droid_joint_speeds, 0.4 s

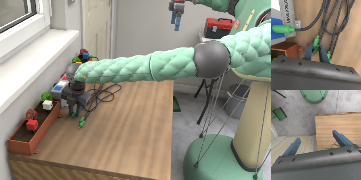R joints 91 41 -75 138 -78 100 -82, 482 -78 302, 0 0 -100, 0 100 0, 110. L joints 92 43 -114 73 102 -59 97, 954 365 19, 12 -14 -98, -93 33 -16, 22. Torso joints 632. Camera 777 1308 710, -7 -86 -51, -100 4 8

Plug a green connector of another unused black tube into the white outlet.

[-0.01, 0.00, 0.00, 0.00, -0.01, 0.00, 0.00, 0.00, 0.03, 0.01, -0.06, 0.03, -0.02, 0.04, 0.15, 0.73, 0.004]
